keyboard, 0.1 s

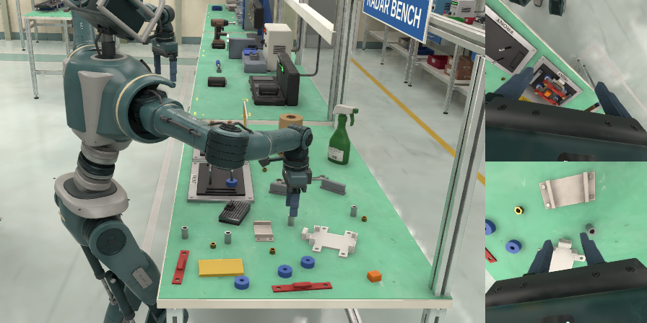R 158 680 1295, -1 100 1, -10 -1 100, 49. L -261 457 1856, 0 100 0, -56 0 83, 110. Base. Camera 1619, 1 39 92, 100 -3 0

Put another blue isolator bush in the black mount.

R> d6 f3 s22 e2
